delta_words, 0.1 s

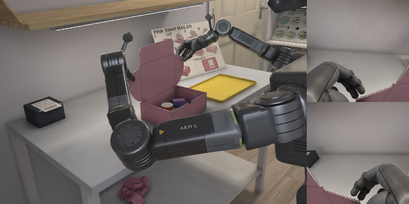R 111 360 1319, -52 65 -56, -73 0 68, 17, tips 15 32 123, 23 64 125, 6 65 124, -10 40 66, -21 40 59. L -106 361 1073, 50 64 58, 76 0 -65, 15, tips 15 -33 123, 23 -64 125, 6 -64 124, -10 -40 65, -21 -40 59. Base. Camera 549, -2 39 92, 100 5 0

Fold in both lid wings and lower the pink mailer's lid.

R left 7 down 1 near 7 close 4t500500501i500497501m500497501r500500501l500499501 L right 7 up 1 away 8 tipaway 0 close 2t500501501i500503501m500503501r500500500l500501501 B500500500
